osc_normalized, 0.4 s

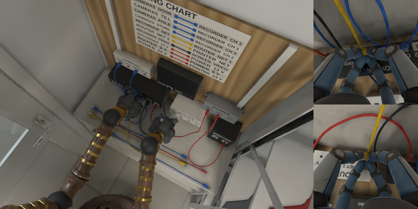R 767 -49 88, 68 -1 -73, 44 80 41, 11, tips 0 -20 178, 18 5 178, 0 11 175, -14 -1 176. L 801 154 91, 70 -2 -71, -39 82 -41, 6, tips 0 17 178, 16 -7 179, 1 -8 174, -9 3 174. Base. Camera 409 -166 1264, 33 17 -93, 48 -88 0

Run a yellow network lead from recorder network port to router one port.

[0.000, 0.000, 0.000, 0.000, 0.000, 0.000, 0.92, 0.000, 0.000, 0.000, 0.000, 0.000, 0.000, 0.000, 0.000, 0.000, 0.000, 0.000, 0.000, 0.013, -0.003, 0.002, 0.000, 0.000, 0.000, 1.00, 0.000, -0.066, -0.046, -0.097, 0.002, -0.083, 0.001, 0.087, -0.073, 0.092, -0.001, -0.066, 0.000, 0.000, 0.000]
